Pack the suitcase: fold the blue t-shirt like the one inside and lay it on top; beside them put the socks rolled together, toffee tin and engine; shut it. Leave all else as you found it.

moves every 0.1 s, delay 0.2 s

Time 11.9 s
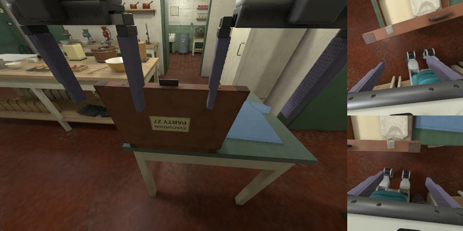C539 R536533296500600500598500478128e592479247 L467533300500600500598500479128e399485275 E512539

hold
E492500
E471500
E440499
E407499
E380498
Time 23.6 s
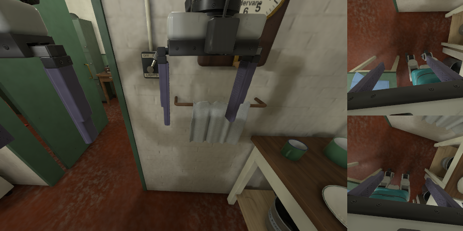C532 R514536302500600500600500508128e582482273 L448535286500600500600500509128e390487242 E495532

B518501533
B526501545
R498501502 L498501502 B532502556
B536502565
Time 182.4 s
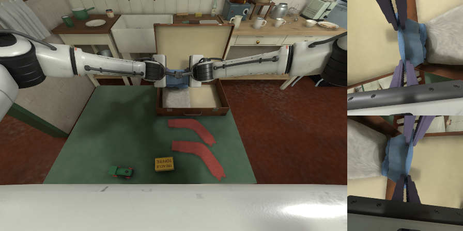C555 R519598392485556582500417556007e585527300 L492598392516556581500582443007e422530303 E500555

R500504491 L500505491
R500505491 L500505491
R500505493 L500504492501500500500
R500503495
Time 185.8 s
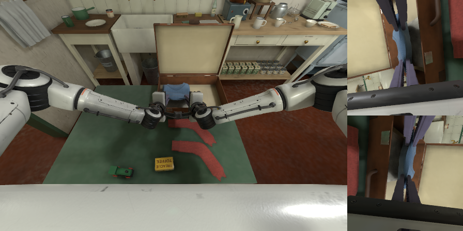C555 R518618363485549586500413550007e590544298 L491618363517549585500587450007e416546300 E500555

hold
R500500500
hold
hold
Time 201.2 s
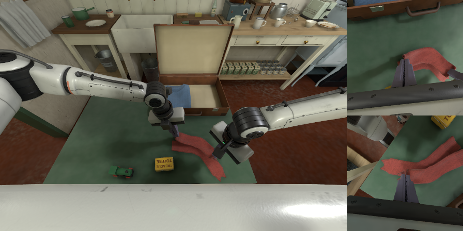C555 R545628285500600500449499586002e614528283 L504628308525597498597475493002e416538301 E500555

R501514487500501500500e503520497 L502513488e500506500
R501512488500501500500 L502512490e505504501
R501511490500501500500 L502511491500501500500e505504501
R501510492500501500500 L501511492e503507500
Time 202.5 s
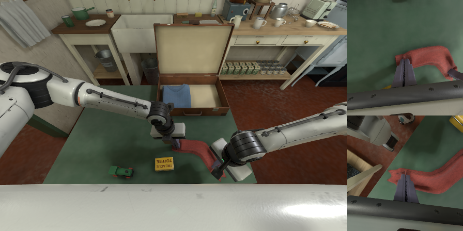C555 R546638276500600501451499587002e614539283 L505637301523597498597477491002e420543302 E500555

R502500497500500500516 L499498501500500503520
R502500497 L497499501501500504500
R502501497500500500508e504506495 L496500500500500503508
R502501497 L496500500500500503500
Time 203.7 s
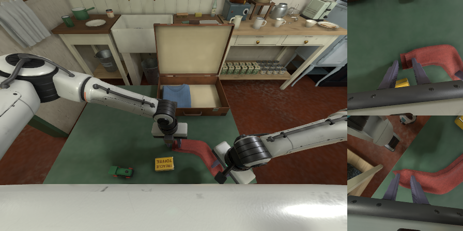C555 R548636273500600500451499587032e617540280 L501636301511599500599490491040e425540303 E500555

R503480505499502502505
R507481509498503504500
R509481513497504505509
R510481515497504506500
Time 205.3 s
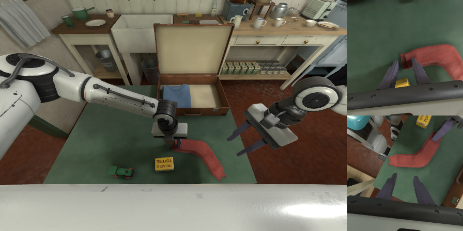C555 R559609290475596491467500594050e634529251 L501636301510599500599490491040e425540303 E500555

R500500500 L500502501
L501504502499500500500
hold
L501502501
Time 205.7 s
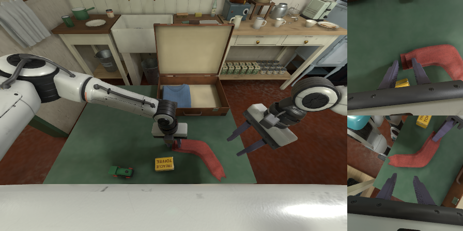C555 R559609290476597491467500594050e634529251 L501637302510599499599490491040e425541303 E500555

hold
hold
L500501500
hold
L500501500
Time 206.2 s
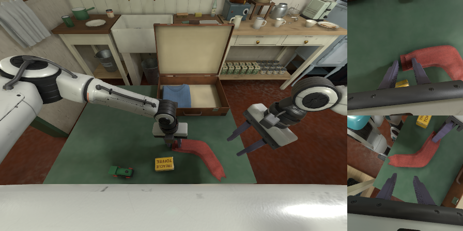C555 R559609290476597491467500594050e634529251 L501638302510599499599489491040e425541303 E500555

L500501500
hold
L500501499500500500495
hold
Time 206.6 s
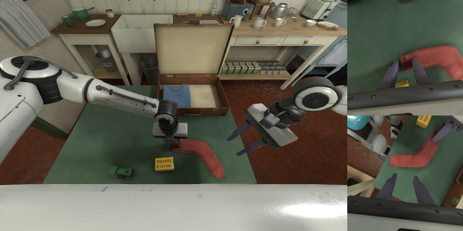C555 R559609290476597491467500594050e634529251 L501638302510599499599489491040e425541303 E500555

L500501500
L500502500
L500501500500500500496
L501501500500500499500
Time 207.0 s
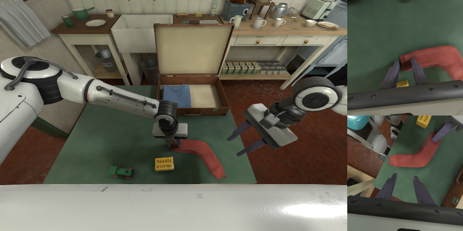C555 R559609290476597491467500594050e634529251 L501639302510599499599489491035e425542303 E500555

L502501500500500498495
L503501500500500497500
L502501500500500497496
L503501500499500496500
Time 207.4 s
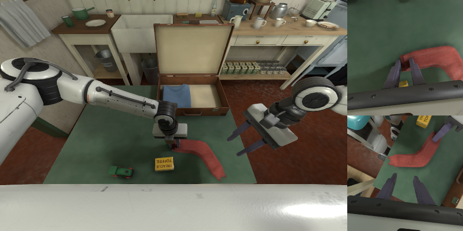C555 R559609290476597491467500594050e634529251 L502639302513599499599487491027e424542303 E500555

L503501500499500497495
L504502500500500497500
L504501500500500496495
L505501500500500496500
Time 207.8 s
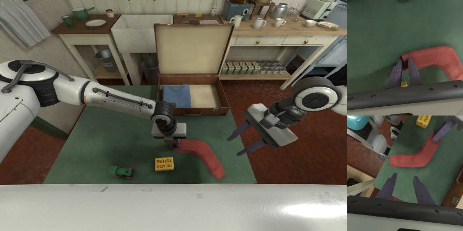C555 R559609290476597491467500594050e634529251 L503639302517599498598483492018e422543302 E500555

L503501500500500496496
L504501500499500496500
L503500499499500497500
L503501500500500497500
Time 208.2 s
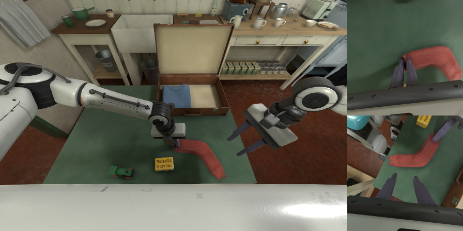C555 R559609290476597491467500594050e634529251 L504639302523597498597477492009e419544301 E500555

L503501500500500497491
L503501500500500497500
hold
hold
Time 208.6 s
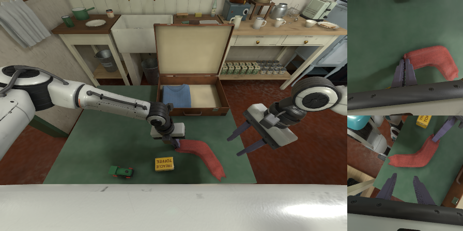C555 R559609290476597491467500594050e634529251 L505638301527596497596473492004e418545301 E500555

hold
hold
L500502501
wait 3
L504492499500500501500
L507483498500500502500
L509478498501500502500
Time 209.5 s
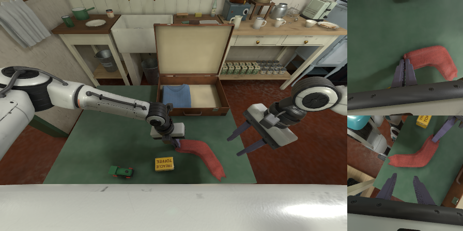C555 R559609290476597491467500594050e634529251 L507636301526596497596473492004e418545301 E500555

L508477498501500502500
L508478498501499503500
L508478498501498503500
L508477497502497504500e514483504
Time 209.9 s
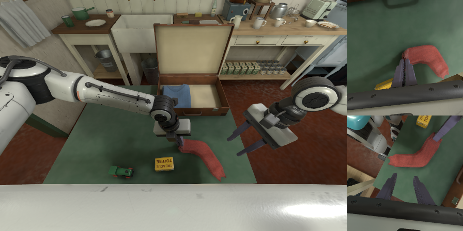C555 R559609290476597491467500594050e634529251 L510627300523597499597477492004e422539303 E500555

L508477496502496504500e517481504
L509477496502496504500e516481503
L508477497502496504500
L509475497502496504500
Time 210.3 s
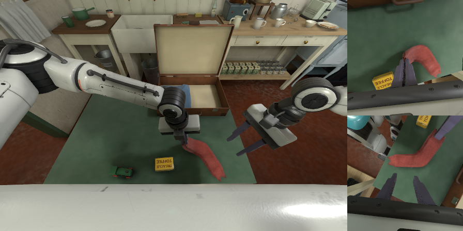C555 R559610290476597491467500594050e634529251 L513617299518598503598482497004e429532304 E500555

L508475497502496504500
L503474499502495504500
L498473501502493503500
L495473502502492503500
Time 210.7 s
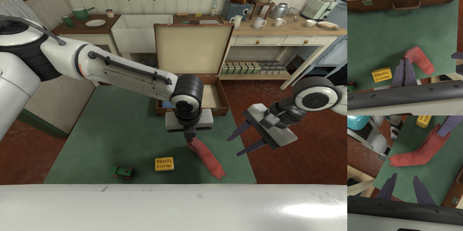C555 R559610290476597491467500594050e634529251 L516604298511599508599489505004e436524304 E500555

L494472502502492504500
L494471502502492504500e505476495
L493470502502491504500
L493470502502491504500
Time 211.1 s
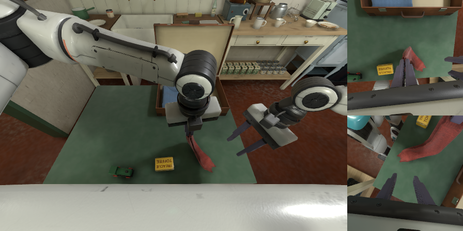C555 R559610290476597491467500594050e634529251 L514593299505599512599493515004e437515303 E500555

L492470503502491504500
L493469503502491504500
L492470502502491505500
L487474503503490504500
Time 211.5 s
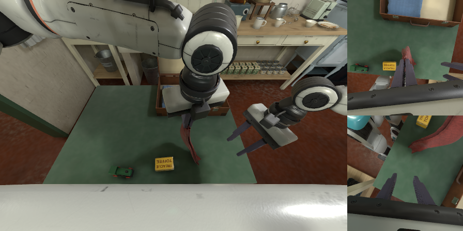C555 R559609290476597491467500594050e634529251 L510579300498599515596498528004e438506300 E500555

L482478505503489503500
L479480506503489502500
L478481506503489502500
L479481506503489502500
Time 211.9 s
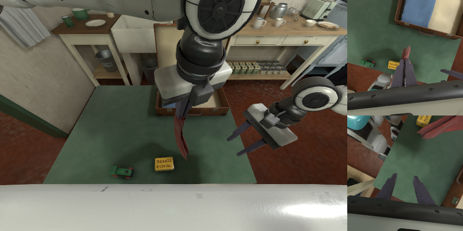C555 R559609290476597491467500594050e634529251 L503569302491598519590500543004e435499297 E500555

L479481506503490503500
L479481506503490503500
L479481505503489502500e489486490
L480482505502489502500
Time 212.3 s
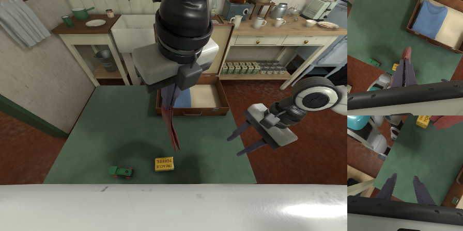C555 R559609290476597491467500594050e634529251 L493559305484596521581501558004e429495294 E500555

L480482505502490502500
L480482505503490502500e491485487
L480482505503490503500e492479483
L481483505503490503500e493479482
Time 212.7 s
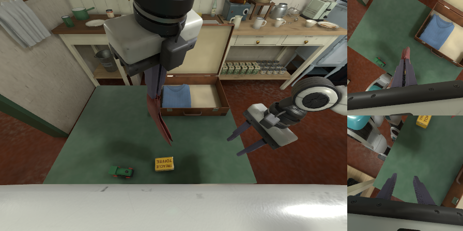C555 R559609290476597491467500594050e634529251 L485552306479595522572500569004e424489289 E500555

L481486505502490502500e493482483
L482490504501490502500e493488487
L483492504501490502500e494494492
L483492504501490502500e495493491
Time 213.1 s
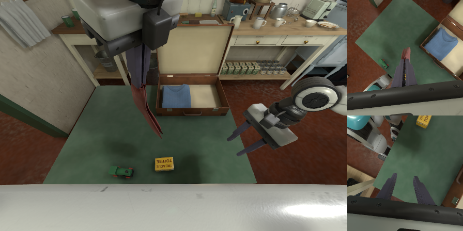C555 R559610290476597491467500594050e634529251 L476546309471594521560500580004e421481282 E500555

L484492504501490501500e495489487
L484493504501491501500e495491489
L484493504501491502500e497491489
L484493504501491502500e498490488
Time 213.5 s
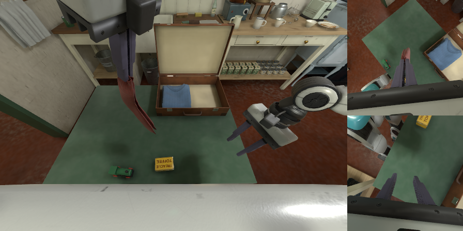C555 R559609290476597491467500594050e634529251 L468542311467593518548500588004e419478278 E500555

L485493503501491501500e497493490
L485493503501491501500e496497494
L485493503500492502500e496499497
L485494503500492502500e497498497
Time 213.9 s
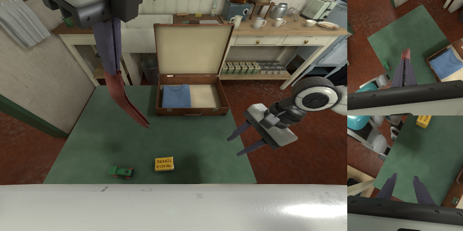C555 R559609290476597491467500594050e634529251 L462540312464592515537500593004e417475274 E500555

L487494503501492501500e498495493
L492496502501495501500e500496494
Le501498498
hold
